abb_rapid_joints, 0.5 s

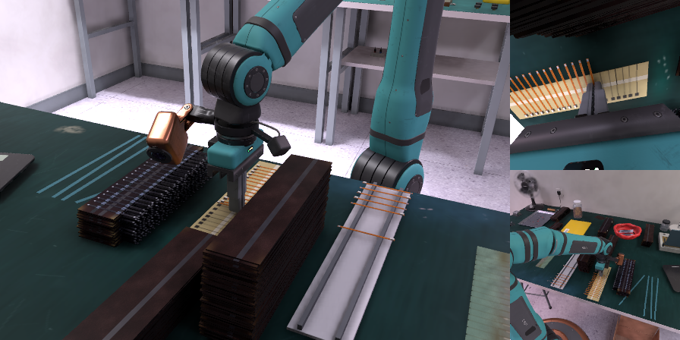R joints 25 -7 128 0 59 68, 486 -200 16, 0 0 -100, 100 -6 0, 2. Camera 1165 100 470, -82 -33 -47, -37 93 1
MoveAbsJ [25.2,-6.8,128.0,-0.1,58.7,68.5], vmax, fine, tool0;
g_MoveTo 2.1;

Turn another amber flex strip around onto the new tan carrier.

MoveAbsJ [25.2,-6.9,127.6,-0.1,59.1,68.5], vmax, fine, tool0;
g_MoveTo 10.1;
